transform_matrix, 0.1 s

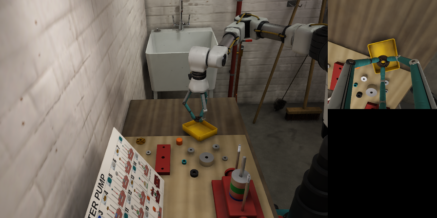R 491 -233 94, -1 1 -100, -99 12 1, 29, tips 0 -18 199, 20 11 199, -18 12 199. Camera 560 731 788, 7 -83 -56, -100 -5 -5
matrix: -0.121 -0.993 -0.005 0.491 -0.993 0.121 0.008 -0.233 -0.008 0.006 -1.000 0.094; gripper: 0.029; thumb: 0.000 -0.018 0.199; index: 0.020 0.011 0.199; middle: -0.018 0.012 0.199

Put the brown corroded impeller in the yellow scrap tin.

matrix: -0.125 -0.992 -0.001 0.492 -0.992 0.125 0.003 -0.237 -0.003 0.002 -1.000 0.076; gripper: 0.014; thumb: 0.000 -0.002 0.194; index: 0.001 0.001 0.192; middle: 0.001 -0.001 0.192
